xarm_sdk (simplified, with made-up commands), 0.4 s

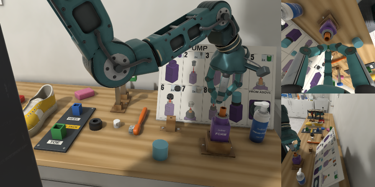R 386 -353 180, 12 6 -99, -40 92 1, 7, tips 0 -11 152, 11 6 152, -10 6 152. Base. Camera -249 -270 482, 88 21 -44, 23 -97 -1
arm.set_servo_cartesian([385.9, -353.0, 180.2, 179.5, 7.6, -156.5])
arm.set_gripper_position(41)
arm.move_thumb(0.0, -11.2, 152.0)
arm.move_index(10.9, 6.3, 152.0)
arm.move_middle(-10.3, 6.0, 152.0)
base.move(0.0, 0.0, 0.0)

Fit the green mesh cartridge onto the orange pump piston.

arm.set_servo_cartesian([381.8, -368.8, 173.6, 180.0, 7.5, -156.6])
arm.set_gripper_position(0)
arm.move_thumb(0.0, -3.3, 148.1)
arm.move_index(0.5, 0.7, 146.2)
arm.move_middle(-0.2, 0.5, 146.4)
base.move(0.1, 0.0, 0.0)
